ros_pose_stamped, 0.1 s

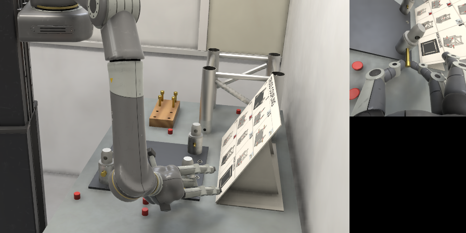R 412 -340 52, 53 65 -55, 83 -25 50, 9, tips 0 -17 175, 30 94 176, 0 15 177, -30 94 176. Base. Camera 238 -1446 775, 12 91 -41, 99 -11 4
pose: {position: {x: 0.4122, y: -0.3397, z: 0.0524}, orientation: {x: -0.636, y: -0.608, z: -0.472, w: 0.059}}
gripper: {position: 0.0091}
thumb: {thumb_x: 0.0000, thumb_y: -0.0174, thumb_z: 0.1749}
index: {index_x: 0.0303, index_y: 0.0941, index_z: 0.1760}
middle: {middle_x: 0.0000, middle_y: 0.0150, middle_z: 0.1769}
ring: {ring_x: -0.0303, ring_y: 0.0940, ring_z: 0.1759}
base: {forward: 0.0000, left: 0.0000, turn_left: 0.000}

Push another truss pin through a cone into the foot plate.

pose: {position: {x: 0.4158, y: -0.3276, z: 0.0532}, orientation: {x: -0.635, y: -0.608, z: -0.473, w: 0.059}}
gripper: {position: 0.0000}
thumb: {thumb_x: 0.0000, thumb_y: 0.0038, thumb_z: 0.1646}
index: {index_x: 0.0303, index_y: 0.0941, index_z: 0.1759}
middle: {middle_x: 0.0000, middle_y: -0.0170, middle_z: 0.1599}
base: {forward: 0.0001, left: 0.0000, turn_left: 0.000}
